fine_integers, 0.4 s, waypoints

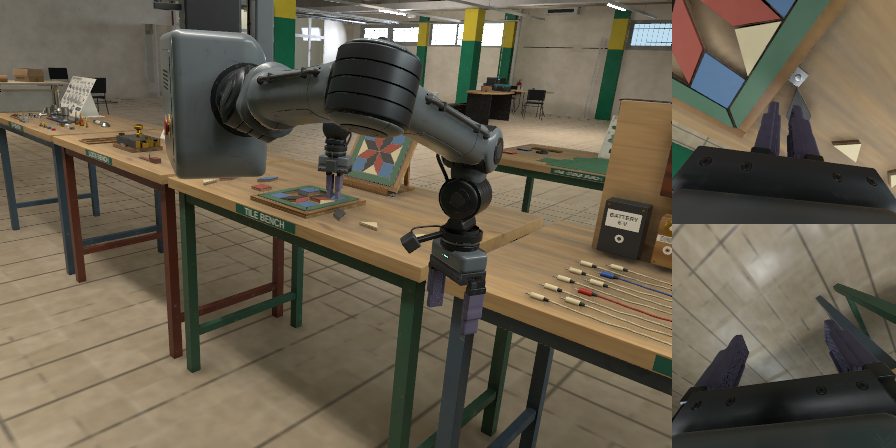R 333 -450 55, 0 0 -100, 0 100 0, 94. L 416 332 65, 0 0 -100, 78 -63 0, 15. Base. Camera -165 -1126 460, 36 88 -30, 93 -36 5
33257,-45028,5532,4,31413,-18,9400,41599,33226,6528,28288,13588,-21,1460,0,0,0

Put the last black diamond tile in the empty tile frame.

33217,-45012,5520,5,31410,0,9400,42216,30528,6570,28946,12182,-10,4899,-2,-9,4
